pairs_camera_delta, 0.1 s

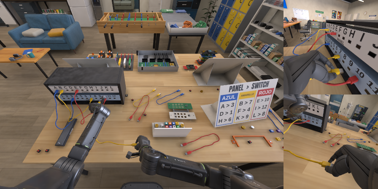R -30 278 618, -40 56 73, 18 -73 66, 2, tips 13 30 104, 13 52 105, 6 38 53, -8 36 47, -19 36 43. L -312 68 796, 2 -7 100, 100 2 -2, 4, tips 12 -27 104, 15 -48 106, 6 -38 53, -9 -36 47, -18 -35 43. Base. Head 0 48. Camera 741, 0 -67 -75

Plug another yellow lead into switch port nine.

R: position x=-7 y=-31 z=+20 rotation rx=+0.0 ry=-0.1 rz=+0.0 grip=-2 thumb thumb_x=+1 thumb_y=+14 thumb_z=-5 index index_x=+3 index_y=-13 index_z=-5 middle middle_x=+0 middle_y=+0 middle_z=+0 ring ring_x=+0 ring_y=+0 ring_z=+0 little little_x=+0 little_y=+0 little_z=+0 | L: position x=-4 y=-8 z=+20 rotation rx=-0.1 ry=-0.8 rz=-1.0 grip=-4 thumb thumb_x=+2 thumb_y=-13 thumb_z=-4 index index_x=+1 index_y=+12 index_z=-5 ring ring_x=+0 ring_y=+1 ring_z=+0 little little_x=+0 little_y=+0 little_z=+0 | base forward=+0 left=+0 turn_left=+0.0
